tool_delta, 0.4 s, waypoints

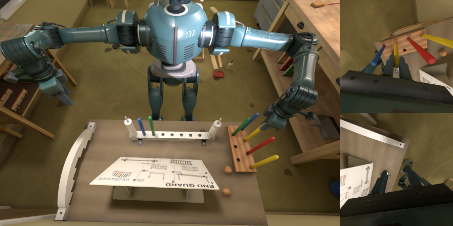R -392 477 346, 0 100 1, -49 -1 87, 48. L 407 587 277, 0 100 0, -51 0 -86, 15. Base. Camera 807, 0 87 50, 100 -1 0

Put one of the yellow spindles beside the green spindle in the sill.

L494505452500500500485 B500500500
